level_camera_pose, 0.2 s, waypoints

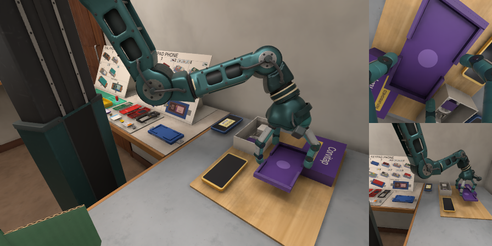R 231 347 427, 0 100 -1, -75 0 67, 108, tips 0 -66 152, 52 30 153, -52 30 153. Base. Camera 1276, -4 48 87, 100 7 0
R558587357500600499425500567108t500500500i500500500m500500500 B500500500

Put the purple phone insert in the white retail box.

R558587369500600500426500567093t500512501i496492500m504492500
